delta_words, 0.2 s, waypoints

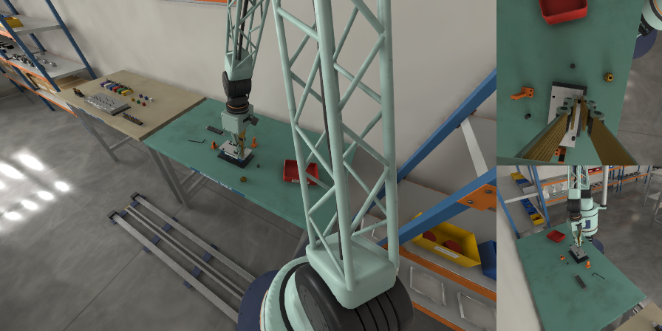R -41 605 632, 0 100 0, -51 0 -86, 9. Base. Head -21 48. Camera 686, 0 74 67, 100 0 0

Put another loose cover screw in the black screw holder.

R up 5 tipaway 0 close 2 B500500500
